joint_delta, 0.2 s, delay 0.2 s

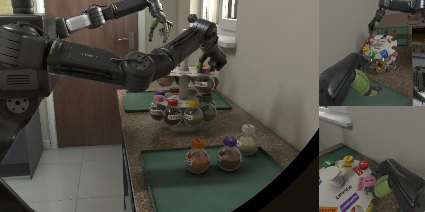R joints 75 7 -48 57 69 -66 29, 644 55 258, -19 53 -83, 95 33 0, 22, tips 15 20 125, 15 68 126, 7 45 63, -10 42 56, -22 42 51. L joints 104 56 -85 53 127 -95 -39, 514 379 339, -26 -22 -94, -64 77 0, 48, tips 15 -4 124, 15 -89 126, 7 -43 74, -10 -40 66, -22 -39 59. Torso joints 448. Base. Camera 264 -1141 489, 16 94 -29, 99 -17 0

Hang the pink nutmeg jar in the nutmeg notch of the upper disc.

R511476501452499515478485t502522495i503479494m500500500r500500500l500500500 L501501500502500500502499t500501500i500499500m500500499r500500500l501500499 B500500500
